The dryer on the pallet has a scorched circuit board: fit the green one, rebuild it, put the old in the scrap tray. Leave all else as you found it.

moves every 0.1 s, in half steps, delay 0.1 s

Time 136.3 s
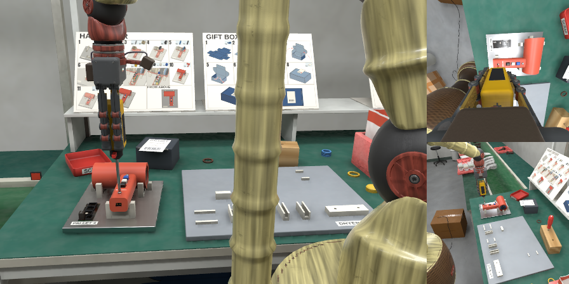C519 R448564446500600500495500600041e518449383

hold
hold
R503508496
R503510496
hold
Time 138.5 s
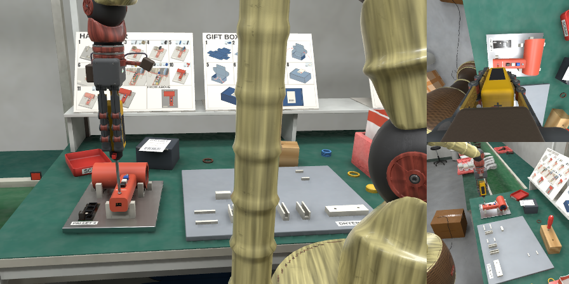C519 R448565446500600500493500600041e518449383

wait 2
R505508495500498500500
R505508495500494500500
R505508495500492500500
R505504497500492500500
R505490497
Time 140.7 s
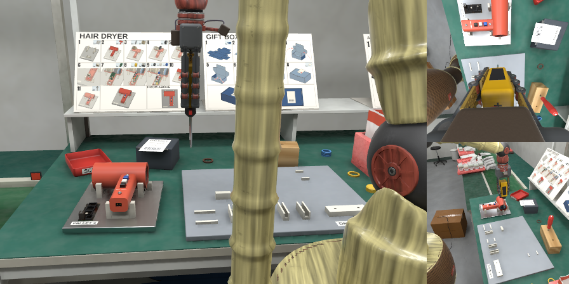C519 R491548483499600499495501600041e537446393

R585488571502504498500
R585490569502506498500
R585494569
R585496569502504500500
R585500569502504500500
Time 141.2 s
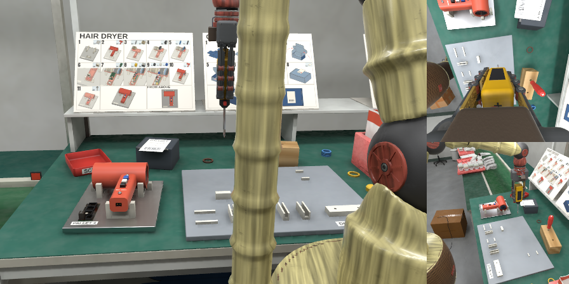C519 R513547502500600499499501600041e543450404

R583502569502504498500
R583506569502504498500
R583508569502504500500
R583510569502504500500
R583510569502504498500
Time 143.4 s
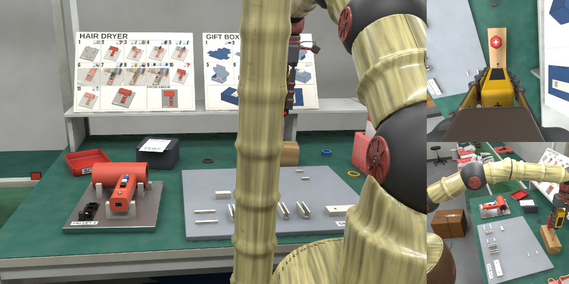C519 R560564544499600500507500600041e563483438

hold
R503494496
hold
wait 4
R503504496
R502514498
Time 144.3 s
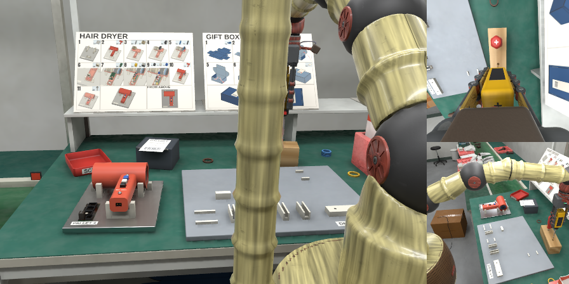C519 R560563544499600500507500600041e563483438

R500520498
R501516496
R501508494
R503498494
hold
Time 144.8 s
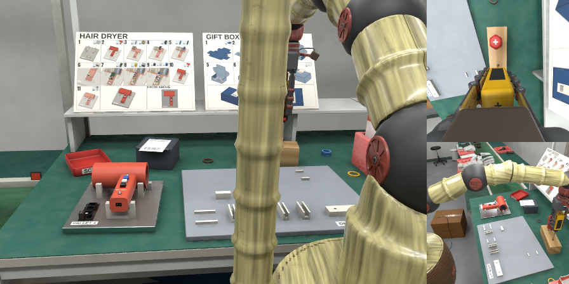C519 R560569544499600500507500600041e563484439

hold
R503506496
R503520496
R503534496
R501538496
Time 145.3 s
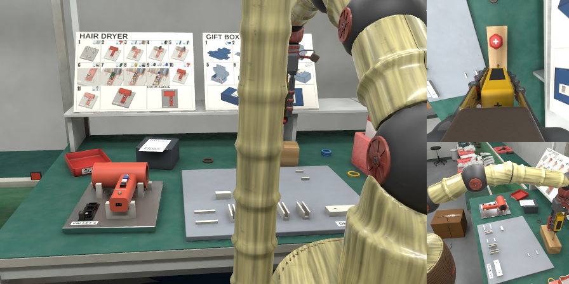C519 R560571544499600500507500600041e563485439

R501536496
R501530494
R501520494
R501516494500500500521
hold
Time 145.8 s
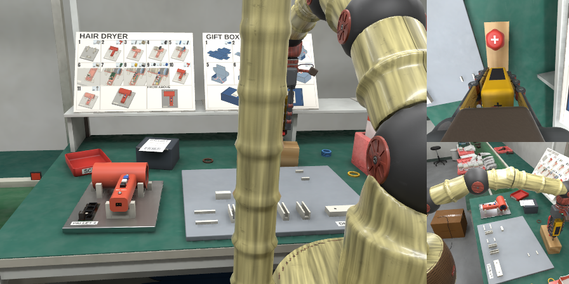C519 R560581544500600500507500600041e563488440

R503500496
R503496496500500502500
hold
hold
hold
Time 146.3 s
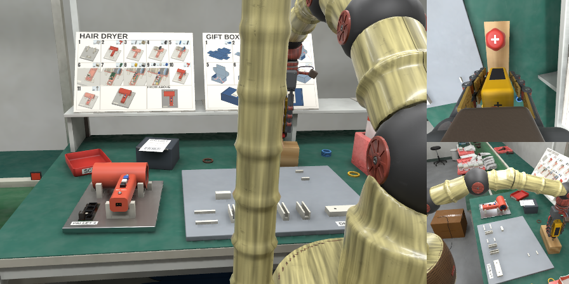C519 R560582544499600500507500600062e563489441

hold
R501480496
R501462496
R503440496
R503428494
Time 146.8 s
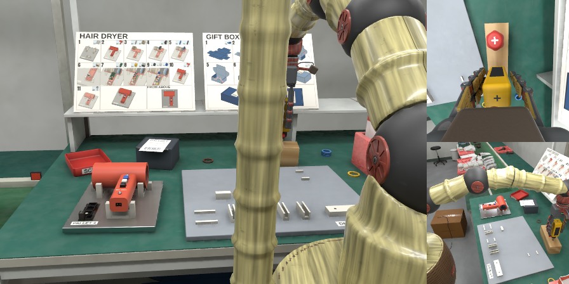C519 R560578544499600500507500600062e563488440

R503418496
R503420496
R502424498
R501434496500500500462
R493448491
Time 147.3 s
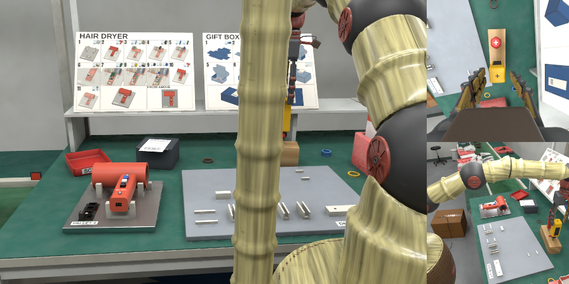C519 R560558544499600500507500600062e563482438

R482462481
R464476467
R448484454500498500500
R432494442
R422500436500498500500
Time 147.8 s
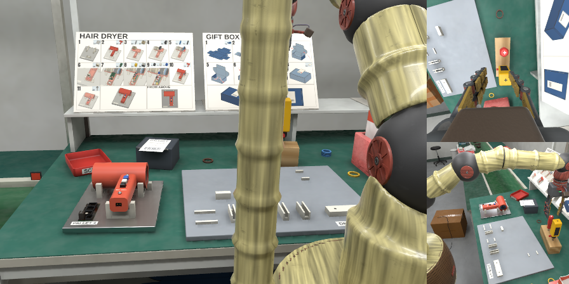C519 R551551537500600500506500600051e559474432

R417506431498496500500
R417510431
R417514433500498502500
R419514434500498502500
R419512432
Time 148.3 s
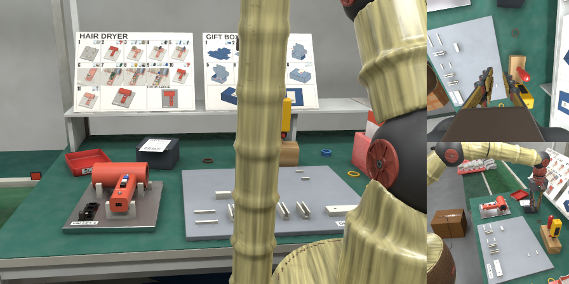C519 R528555520500600501504499600024e550462420

R417512431498496502500
R417512431
R417512433
R417512433500498500500
R417512433500496500500
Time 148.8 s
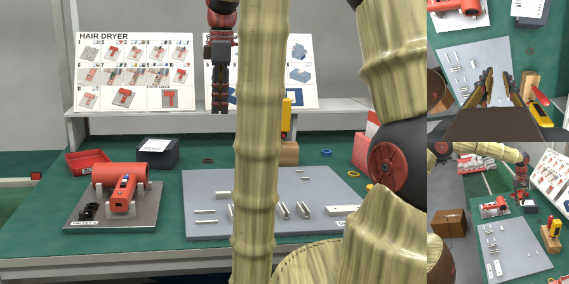C519 R505559503500600500502500600024e541456410

R417512431
R417512431500498502500
R417512433500498502500
R419514434498498502500
R419514434498496502500
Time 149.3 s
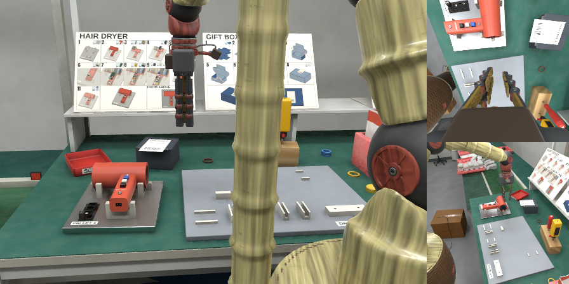C519 R482563485500600500500500600024e531453401

R417514433
R417512433500498502500
R417512431500498502500
R419512432
R419514434500496502500
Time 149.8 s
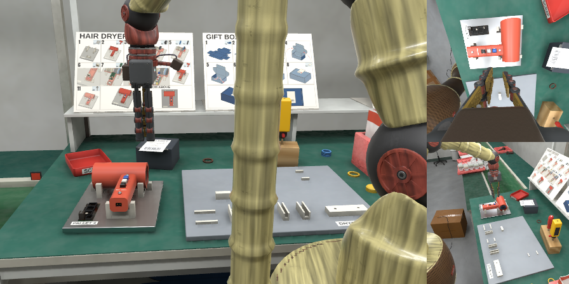C519 R461568470500600500497500600024e521454395

R416516435
R419518434
R424522437498496500500
R431524444
R444528454500498502500
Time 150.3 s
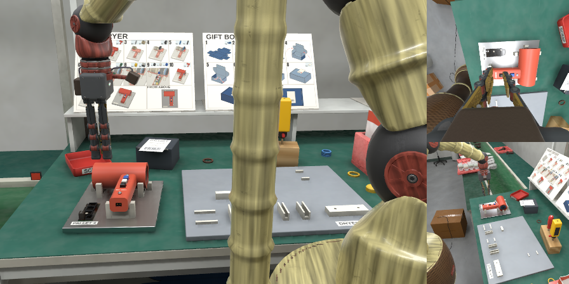C519 R437574451501600500494500600024e510457390

R457528463
R468532469
R473534476
R481538481
R486544486
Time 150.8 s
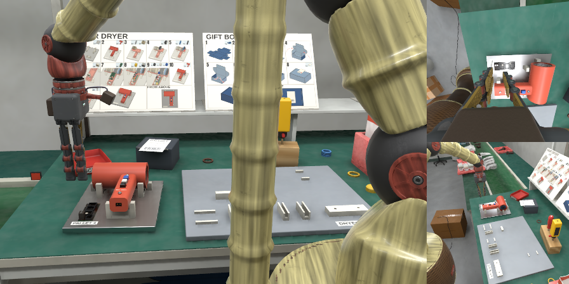C519 R426584443500600500494500600024e501463388

R493546491
R501548494
R503540496
R503528496
R503512496
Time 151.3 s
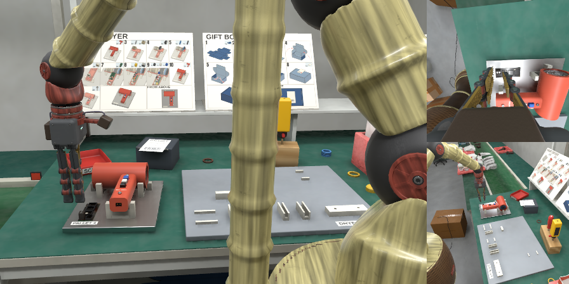C519 R425596442500600500494500600024e497469390

hold
hold
hold
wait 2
R502496500
hold
